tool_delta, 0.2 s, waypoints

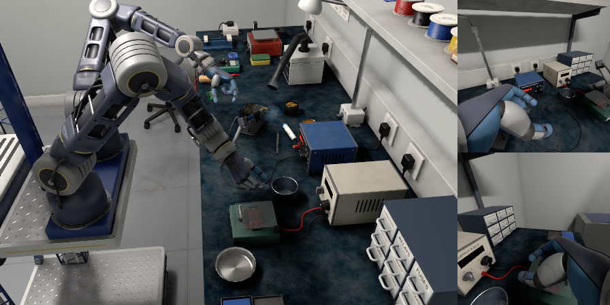R 77 683 734, 79 61 0, 0 -1 -100, 14, tips 13 21 105, 13 58 106, 5 37 62, -8 34 55. L -26 598 1029, 5 70 -71, -100 0 -7, 27, tips 12 -12 105, 13 -66 105, 5 -36 62, -9 -33 55. Camera 809, -2 62 78, 100 3 0

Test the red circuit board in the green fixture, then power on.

R524488542504498497501t500500500i500500500m500500500r500500501 L500500500500500500499t500500500i499501500m500500500r500500500
